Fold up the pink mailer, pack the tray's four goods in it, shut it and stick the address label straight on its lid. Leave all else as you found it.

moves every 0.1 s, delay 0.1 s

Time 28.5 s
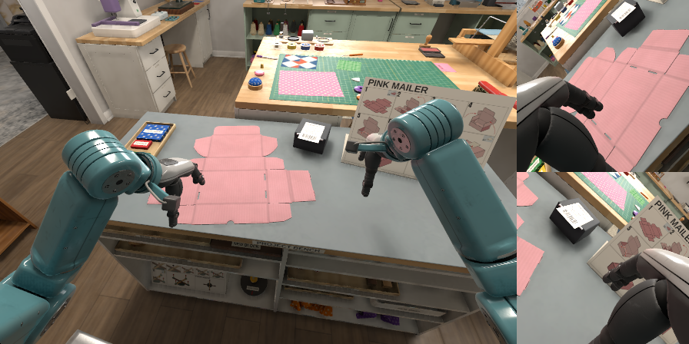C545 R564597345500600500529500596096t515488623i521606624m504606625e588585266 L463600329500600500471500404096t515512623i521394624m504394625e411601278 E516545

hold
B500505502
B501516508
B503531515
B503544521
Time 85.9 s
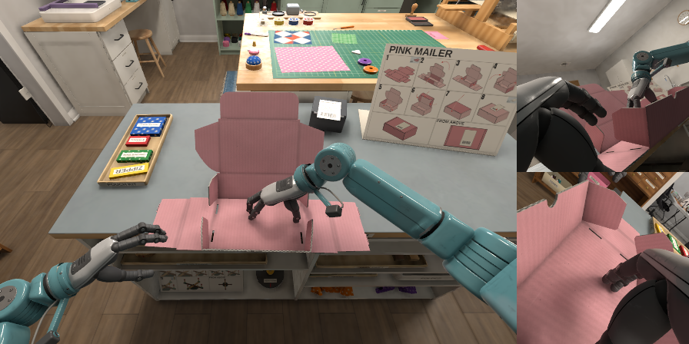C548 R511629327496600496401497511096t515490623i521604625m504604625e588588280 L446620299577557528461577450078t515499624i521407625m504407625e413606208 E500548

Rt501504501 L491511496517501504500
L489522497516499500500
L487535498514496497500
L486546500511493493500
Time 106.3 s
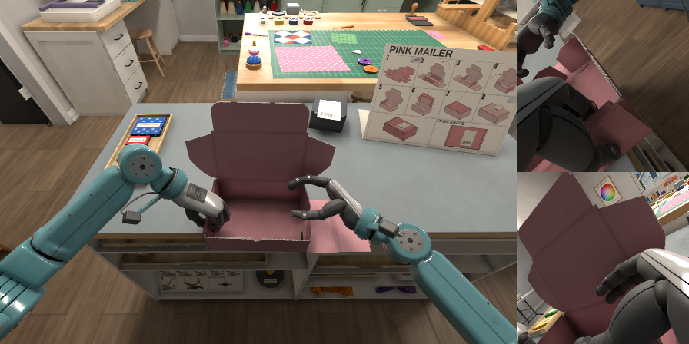C548 R522605324402517504502489599055t515512624i521581626m504582625e600604233 L473624318500600500400500505003t515464623i521446624m505446624e406593270 E500548

R493497503507492492500m500495500
R491495504509490490500t500504500i500495500m500495500 Lm500508496
R490495504510490489500t500504500i500495500m500495500
R491495504510490489500t500504500i500494500m500495500
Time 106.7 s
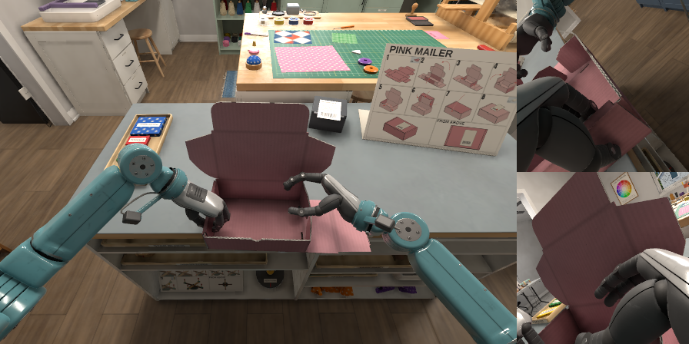C548 R519604325404527496491481598045t515517624i521576626m504577625e600603239 L473624318500600500400500505003t515464623i521446624m505446624e406593270 E500548

R490495504509490489500t500504500i500494500m500495500
R490495504509490489500t500504500i500494500m500495500
R490495503510490489500t500504500i500494500m500495500
R490495503510490489500t500504500i500494500m500495500
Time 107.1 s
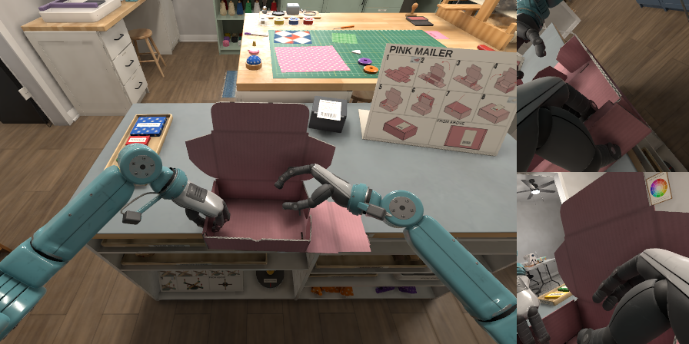C548 R515603326411544487472471591033t515521624i521569626m504570625e601600249 L473624318500600500400500505003t515464623i521446624m505446624e406593270 E500548

R490494503509491490500t500504500i500494500m500495500 Lt503475489m500509495
R490495503509491490500t500504500i500494500m500495500
R489495503510490489500t500504500i500494500m500495500
R489495503510490489500t500505500i500494500m500495500
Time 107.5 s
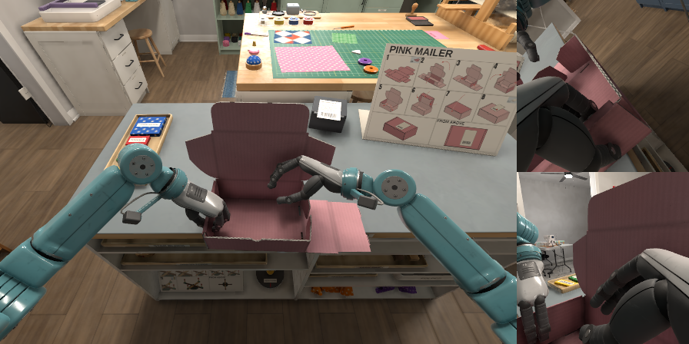C548 R512601327421559482455464582022t516526624i521561626m504564625e600597258 L473624318500600500400500505003t515464623i521446624m505446623e406593270 E500548

R490495503509490489500t499505500i500493500m500495500
R490495503509490489500t499505500i500493500m500495500
R489495503509490489500t500505500m500494500
R485498502510490490500t500505500m500494500
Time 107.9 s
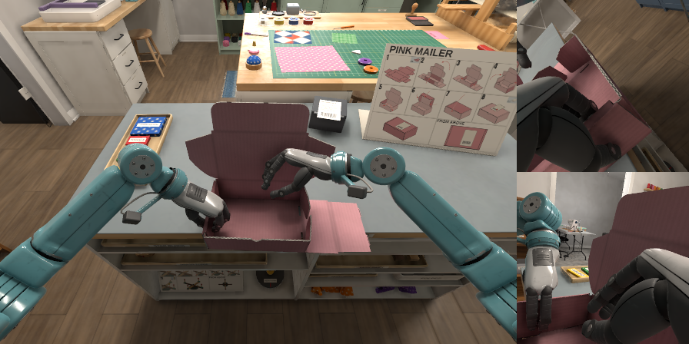C548 R508600329435574481437463568009t515531624i521554626m504558626e597593268 L473624318500600500400500505003t515464623i521446624m505446623e406593270 E500548

R482500503510490490500t500505500m500494500
R480501503510490489500t500505500
R479501503510490489500t500505500
R479502503509490489500t500505500
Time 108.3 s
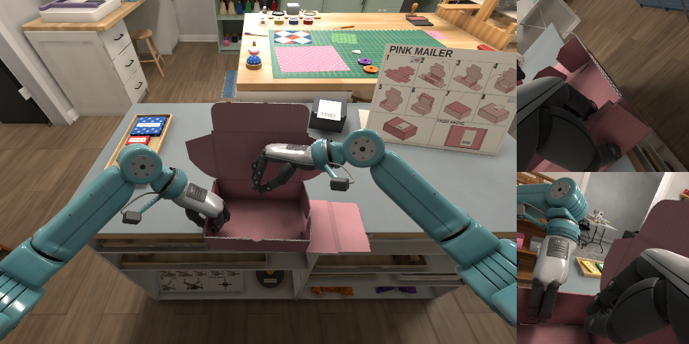C548 R501600330451585484422465552000t515537624i521551626m504551626e591589277 L473624318500600500400500505003t515464623i521446624m505446623e406593270 E500548

R480502503509490489500t500503499i500498499m500499499
R480502503510490489500t501510496i499493497m500497498
R479502503510490489500t501513495i499491496m500496498
R479503503510490489500t501509497i499494498m500498499 Li498517492m500510494
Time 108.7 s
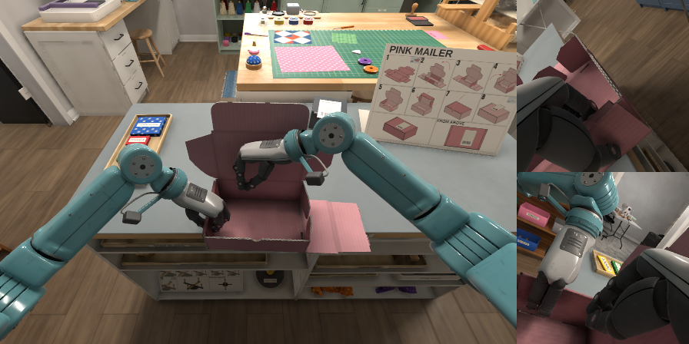C548 R493601332468594490410473535000t515541624i521550625m504549625e582584286 L473624318500600500400500505003t515464623i521446624m505446623e406593270 E500548

R479503503510490489500t501502499i500498499m500501500
R477503502510490489500
R475505502510490489500 Li493513494
R473509502508492492500
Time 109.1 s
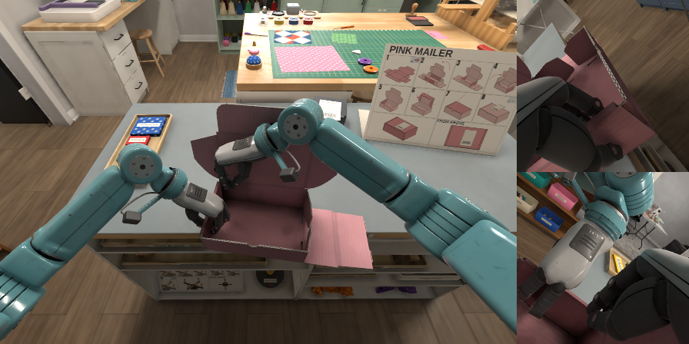C548 R484603333485599500403485517000t515541624i521551625m504550625e572578292 L473624318500600500400500505003t516466623i527449624m505446623e406593270 E500548

R471513502505495495500m500499500
R478516501502498497500 Lt504474489i496514493
R488517501
R497515500 L500501500500500503500
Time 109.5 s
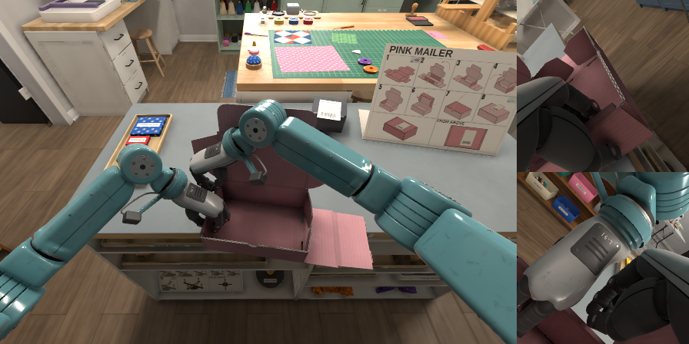C548 R473608334494600507401493508000t515541624i521551625m504549625e560576295 L473624318500600500400500505004t515465623i523447624m505445623e406593270 E500548

R501511499 L500501500500500506500
R503511500t501504498i499495498m500499499 L500501500500500508500
R503513500t502515494i498487495m501495497 L499502501500500508500
R503516499t504524488i498480490m501491495 L499502501500500508500
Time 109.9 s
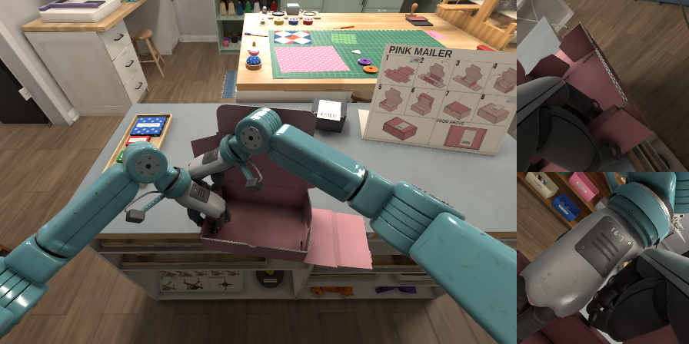C548 R472611335493599508401492508000t515544622i522552626m504550625e559577294 L473625318493600500400493505004t515465623i524447624m505445623e407592272 E500548

R502518499t504523487i498479489m501490494 L498503501500500508500
Rt503518489i499480490m500491495 L498503501500500507500
Rt502510494i500486494m500494497 Lt505474489i495515493m500511494
R503512499t503515490i500482491m501492496
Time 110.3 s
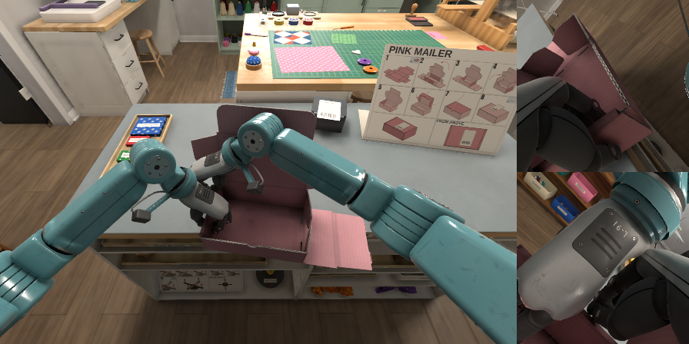C548 R472613335492599507401491508000t514550620i521552625m503550624e559578294 L473625318485599502401485504004t515465623i524447624m505445623e408591274 E500548

Rt504516490i499482491m502492496
Ri498480490m503489495 Lt505479493i503514494m500509496
Rt506514493 Lt503492498i502506498m500504499
Ri501480491 Lt501500500i500499500m500499500
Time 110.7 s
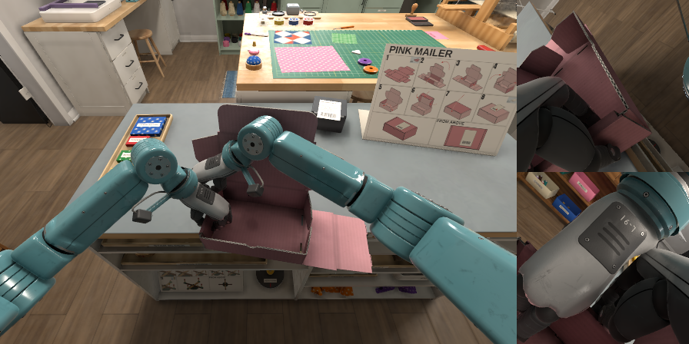C548 R473615334493599507401492508000t511553617i518548624m501551626e559579293 L473625318484599502401484504004t514465623i517447624m505445623e408591274 E500548

Rt506514493i499480490m503488494 Lt500501500i499499500m500499500
Rt506515493 L498502501t500502500i499498500m500498500
Ri498480489 Li500498500m500498500
Lt501505500i500494500m500495501
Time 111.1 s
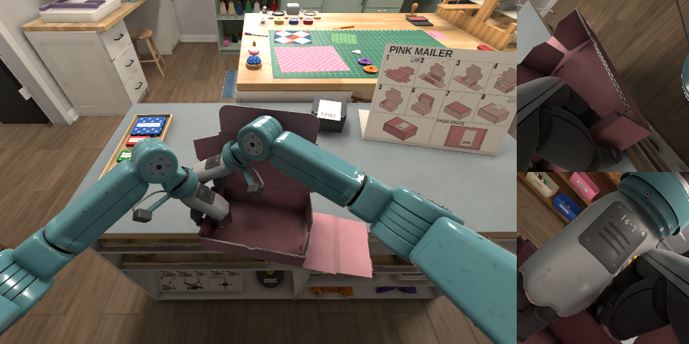C548 R473615335493599507401492508000t516553618i522548625m507549626e559579293 L473625318483599502402483504009t514467624i517444625m505442623e408591274 E500548

Ri496482491m498491494 Lt501507500i501488500m500490501
Rt503516492i496482490 L500501501499500500500m500488501
Rm499490493 Li503494500m500494501
Li503498501m500499501
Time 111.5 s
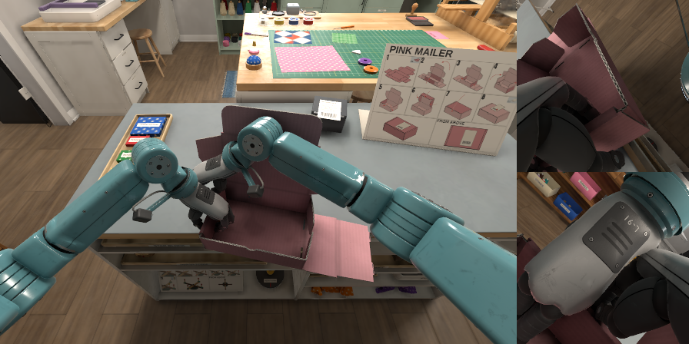C548 R473616334494600507401493508000t515554618i522548625m505550626e560579293 L472625318482598501402482504025t515473624i518434625m505432624e408591274 E500548

L500500500t500501501
hold
hold
hold
R501486498500499500500t502512493i497484492m499491495 Lt500497500i500503500m500502500
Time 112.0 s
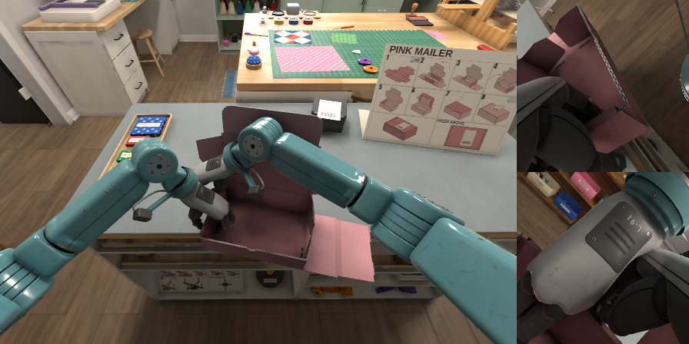C548 R473616334494600507401493508000t516555619i523548625m506550625e560579293 L472625318483598501402483504028t515475625i521432626m505431625e409591274 E500548

R501473497t501505496i498490495m498494496 Lt500494500i500505500m500505500
R496469498501497501500t499490502i500502501m498504500 Lt500494500i500506500
R491477499501496500500t499479504i502512503m499510502 Lt500495500i500506500m500505500
R493488500t498478505i501515504m499510502 Lt500495500i500506500m500505500
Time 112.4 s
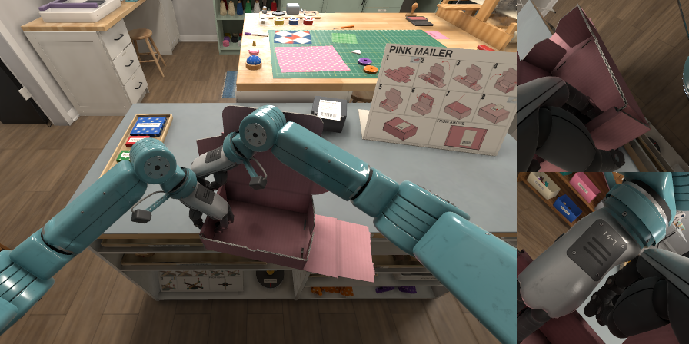C548 R474608334493600507401492507000t515554618i524548624m504550625e560576295 L472625318483599502401483504020t515470625i521436626m505435625e408591274 E500548

R496495499500498500500t498479505i501515503m499510502 Lt500495500i500506500m500499500
Rt500489502i500513501m500505500 Lt500495500i500506500
R499499498i499509498 Lt500495500i500506500
Rt501499501i498507498 L500500501498500501500t501493498i500505498m500503499
